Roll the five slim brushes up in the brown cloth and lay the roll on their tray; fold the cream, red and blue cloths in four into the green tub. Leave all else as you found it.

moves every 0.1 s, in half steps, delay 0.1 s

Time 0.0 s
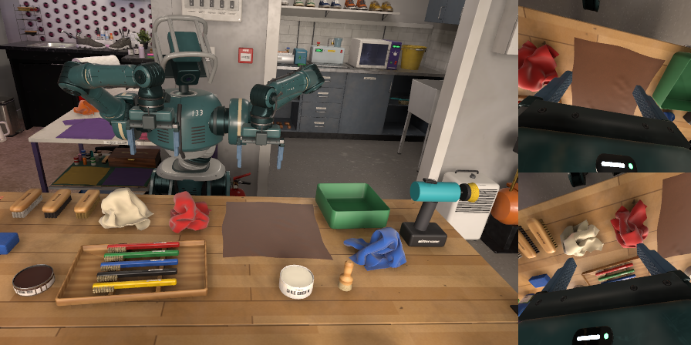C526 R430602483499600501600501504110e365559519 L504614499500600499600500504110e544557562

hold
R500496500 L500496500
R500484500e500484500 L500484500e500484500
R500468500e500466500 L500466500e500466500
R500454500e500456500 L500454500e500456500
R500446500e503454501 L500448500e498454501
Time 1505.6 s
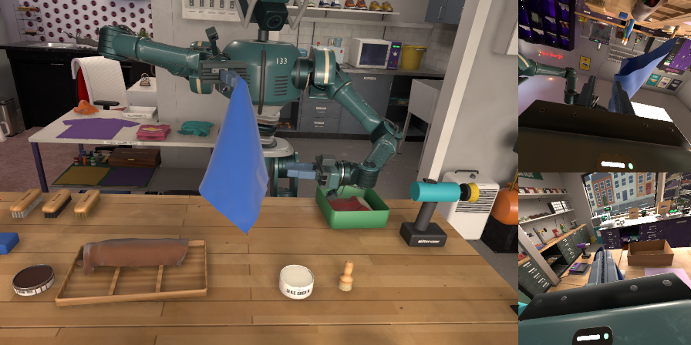C526 R489541445537504407407500463002e396533518 L522600466400496496504500400032e610596535

hold
hold
hold
hold
hold
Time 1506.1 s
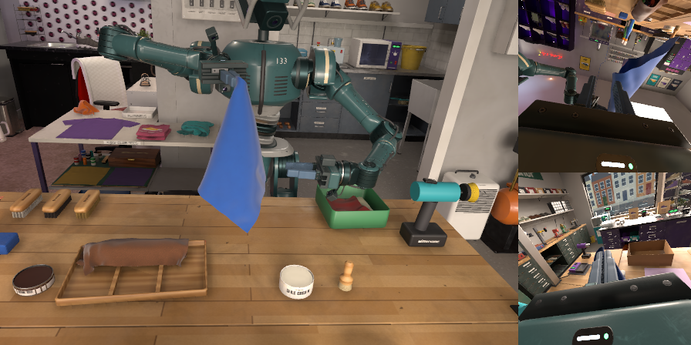C526 R489541445537504407407500463002e396533518 L522600466400496496504500400032e610596535

hold
hold
hold
hold
R503486501 L497496497500498504500
R503472501 L496490495499494507500e491518508
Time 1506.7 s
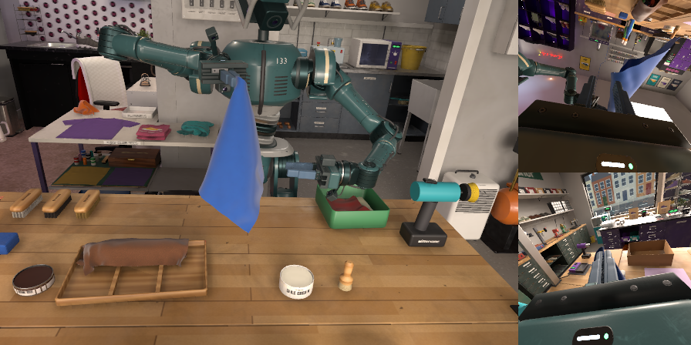C526 R489541445537504407407500463002e396533518 L522600466400496496504500400032e610596535

R502462504 L496486495498492510500e488524512
R502456505 L497482493499492513500e488526512
R504450505 L496480491498490516500e484530514
R504446505 L494480492498490516500e479534516
R504444505 L494478492498490516500e472536517
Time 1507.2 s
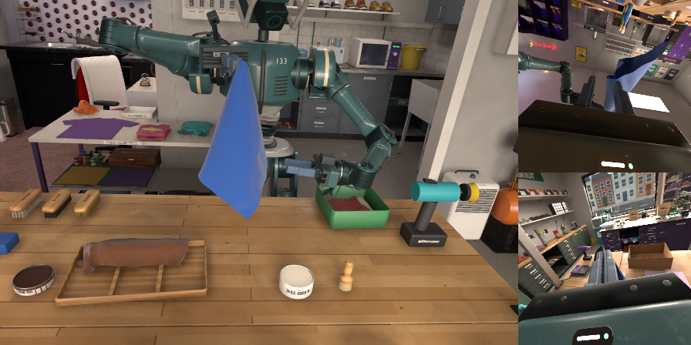C526 R489531446537504407407500463002e397527520 L520596464402485489511500401032e607603538

R504448505 L493476490498490516500e468538516
R504450505 L492476491497490519500e465538515
R502452505 L492478491496490517500e464536513
R502454505 L490476493496490517500e459534511
R502458505 L489472494496492517500e454532509
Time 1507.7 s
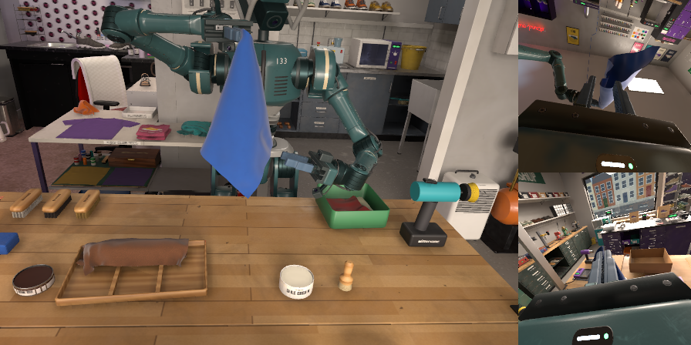C526 R490516447537504407407500463002e399519523 L518590462407470481520500402032e598612542

R504460505 L485470491497492519500e446532506
R503460503 L481470491495492519500e443530503
R503458503 L480468494495494519500e448522501
R502458505 L480468494495494519500
R502462505 L479468492493492518500
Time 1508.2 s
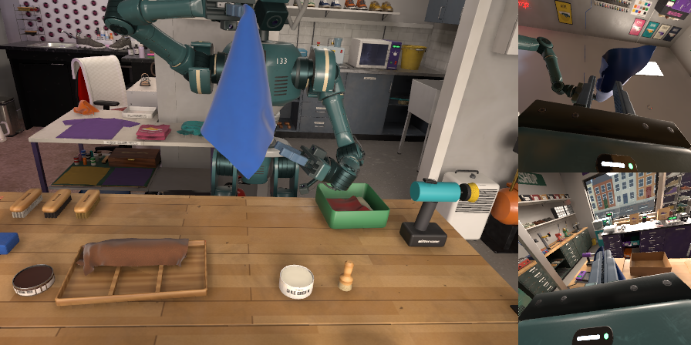C526 R491505448537504407407500463002e401514525 L514582460415453476527500404032e584620543

R502466505 L479468492495492518500e445514498
R503468503 L480470494495494518500e441514500
R503472503 L482474495496496515500e447510499
R502476504 L485480496496496511500e462506499
R502482504 L489484496497496508500e475502498
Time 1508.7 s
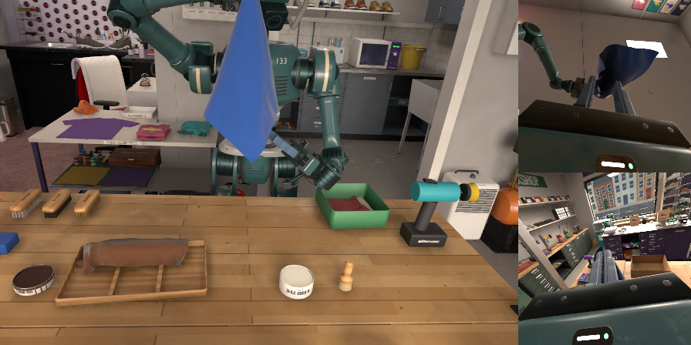C526 R492496449537504407407500463002e403510527 L509573458425439474532500405032e570624543

R501488502 L495490498498498505500
hold
hold
hold
hold
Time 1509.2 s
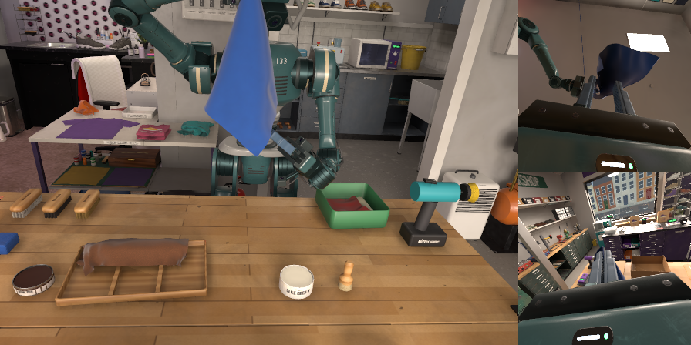C526 R492493450537504407407500463002e404509528 L507571457428436474534500406032e566624542

hold
hold
hold
hold
hold
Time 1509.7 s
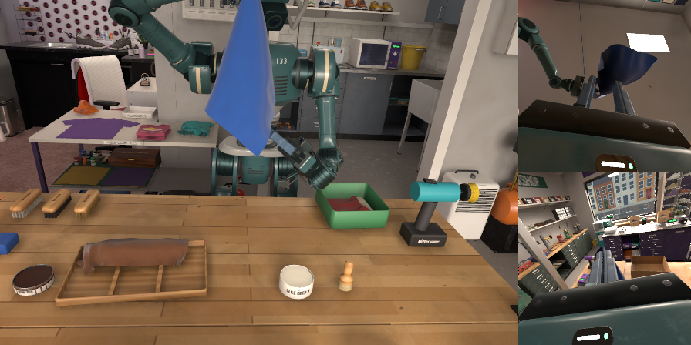C526 R492493450537504407407500463002e404509528 L507571457428436474534500406032e566624542

hold
hold
hold
hold
hold
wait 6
